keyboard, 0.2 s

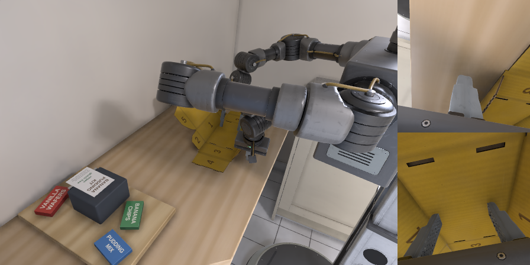R 157 583 943, -16 91 -38, 92 1 -39, 70. L 205 579 718, 10 93 35, -93 -4 37, 0. Base. Camera 1517, 1 55 83, 100 -3 0

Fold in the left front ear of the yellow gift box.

R> d8 f10 w9 i2 l1 L> a17 f2 s8 i2 l2
